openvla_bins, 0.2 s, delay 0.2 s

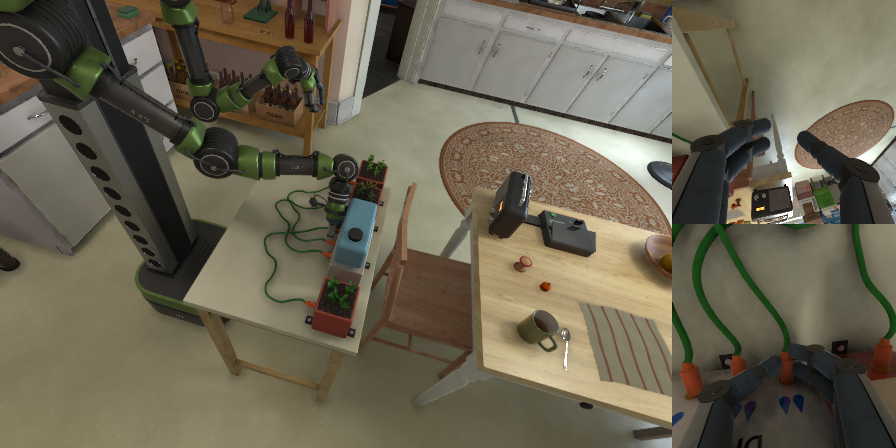R -8 18 1056, -6 55 83, 25 -80 55, 7, tips 0 -10 142, 12 13 145, -12 15 146. L -66 -466 1249, 27 54 80, 40 -82 42, 29, tips 0 23 146, 12 -23 147, -12 -22 147. Base. Camera 877, 12 -62 -77

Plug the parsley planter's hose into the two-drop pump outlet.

128 128 128 128 128 128 0 128 128 128 128 128 128 128 128 128 128 128 128 128 128 128 58 128 128 128 128 128 128 128 128 128 128 128 128
